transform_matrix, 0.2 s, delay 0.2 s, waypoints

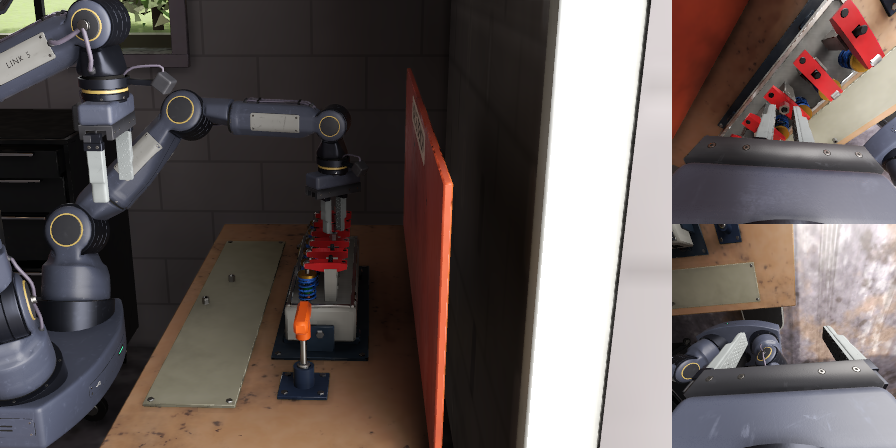R 309 -275 437, 0 0 -100, 0 -100 0, 110. L 604 238 200, 0 0 -100, -81 -59 0, 23. Base. Camera 672 -1368 738, -4 95 -32, 100 4 -1
right matrix: 1.000 0.000 -0.002 0.309 0.000 -1.000 -0.001 -0.275 -0.002 0.001 -1.000 0.437; gripper: 0.110
left matrix: 0.593 -0.805 0.001 0.604 -0.805 -0.593 0.000 0.238 0.000 -0.001 -1.000 0.200; gripper: 0.023
base: 0.000 0.000 0.000

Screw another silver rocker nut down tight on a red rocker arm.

right matrix: 1.000 0.000 -0.001 0.309 0.000 -1.000 -0.001 -0.276 -0.001 0.001 -1.000 0.437
left matrix: 0.726 -0.687 0.000 0.559 -0.687 -0.726 0.001 0.268 -0.001 0.000 -1.000 0.224; gripper: 0.026
